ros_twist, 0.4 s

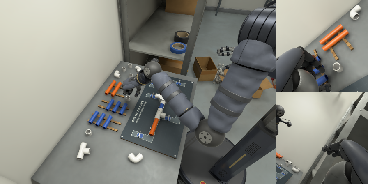R 258 -102 152, 61 61 -50, 36 35 86, 96, tips 15 -12 123, 21 106 124, 4 106 125, -13 107 122, -28 104 102. L 426 407 87, -2 2 -100, -86 -51 0, 14, tips 15 -26 124, 15 -67 126, 7 -44 74, -10 -40 66, -22 -39 59. Camera -36 718 700, 54 -41 -73, -61 -79 -1

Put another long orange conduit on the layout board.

right_twist: {linear: {x: 0.000, y: 0.000, z: 0.000}, angular: {x: 0.00, y: 0.00, z: 0.00}}
right_gripper: {position: 0.096}
right_thumb: {thumb_x: 0.000, thumb_y: 0.000, thumb_z: 0.000}
right_index: {index_x: 0.000, index_y: 0.000, index_z: 0.000}
right_middle: {middle_x: 0.000, middle_y: 0.000, middle_z: 0.000}
right_ring: {ring_x: 0.000, ring_y: 0.000, ring_z: 0.000}
right_little: {little_x: 0.000, little_y: 0.000, little_z: 0.000}
left_twist: {linear: {x: 0.234, y: 0.019, z: -0.008}, angular: {x: -0.03, y: -0.02, z: 0.00}}
left_gripper: {position: 0.014}
left_thumb: {thumb_x: 0.000, thumb_y: 0.000, thumb_z: 0.000}
left_index: {index_x: 0.000, index_y: 0.000, index_z: 0.000}
left_middle: {middle_x: 0.000, middle_y: 0.000, middle_z: 0.000}
left_ring: {ring_x: 0.000, ring_y: 0.000, ring_z: 0.000}
left_little: {little_x: 0.000, little_y: 0.000, little_z: 0.000}
